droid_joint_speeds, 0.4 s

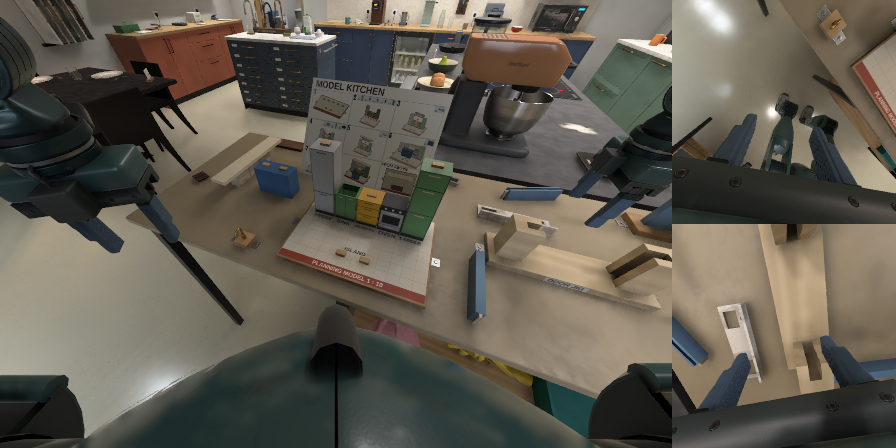R joints 123 73 -123 82 99 -90 115, 447 -508 159, 1 0 -100, -95 32 -1, 82. L joints 110 72 -83 132 112 -104 -102, 306 268 228, 1 0 -100, 25 -97 0, 62. Torso joints 449. Base. Head 0 47. Camera 109 0 466, 68 0 -73, 0 -100 0

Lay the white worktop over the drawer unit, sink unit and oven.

[0.00, 0.00, 0.00, 0.00, 0.00, 0.00, 0.00, 0.26, 0.00, 0.00, 0.00, 0.00, 0.00, 0.00, 0.00, 0.44, 0.000, -0.004, -0.033, 0.337, 0.00, 0.00]
